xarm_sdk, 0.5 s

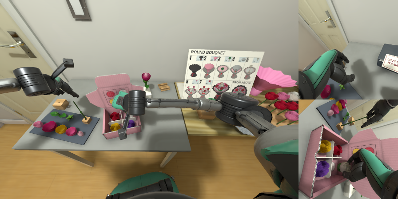R 460 8 86, 41 -27 -87, 54 84 0, 14, tips 15 26 125, 15 68 126, 6 43 72, -10 40 65, -21 39 59. L 570 253 134, 26 -18 -95, -78 -62 -10, 27, tips 15 -18 124, 15 -76 125, 6 -43 74, -10 -41 66, -22 -39 59. Base. Camera 148 -19 487, 64 -18 -75, -23 -97 3
right.set_servo_cartesian([460.1, 7.8, 85.8, -179.7, 29.4, 147.3])
right.set_gripper_position(128)
right.move_thumb(15.2, 25.9, 124.6)
right.move_index(15.0, 67.7, 125.7)
right.move_middle(6.4, 43.0, 72.1)
right.move_ring(-9.5, 40.2, 64.9)
right.move_little(-20.9, 39.2, 58.5)
left.set_servo_cartesian([569.5, 252.5, 134.5, -174.2, -17.6, -53.1])
left.set_gripper_position(240)
left.move_thumb(15.0, -17.6, 124.1)
left.move_index(15.3, -76.1, 125.2)
left.move_middle(6.1, -43.4, 74.0)
left.move_ring(-10.2, -40.6, 65.9)
left.move_little(-21.6, -39.3, 59.3)
base.move(0.0, 0.0, 0.0)

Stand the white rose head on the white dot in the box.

right.set_servo_cartesian([461.2, 6.6, 60.6, -179.7, 29.3, 147.3])
right.set_gripper_position(99)
right.move_thumb(15.3, 28.4, 123.6)
right.move_index(15.5, 65.1, 124.5)
right.move_middle(6.4, 44.0, 73.1)
right.move_ring(-9.6, 40.1, 64.5)
right.move_little(-21.0, 39.2, 58.2)
left.set_servo_cartesian([569.7, 252.7, 134.4, -174.2, -17.6, -53.1])
left.set_gripper_position(241)
left.move_thumb(15.1, -17.0, 124.3)
left.move_index(15.2, -76.5, 125.3)
left.move_middle(6.0, -43.5, 73.5)
left.move_ring(-9.8, -40.3, 66.3)
left.move_little(-20.9, -39.4, 58.6)
base.move(0.1, -0.1, 0.0)
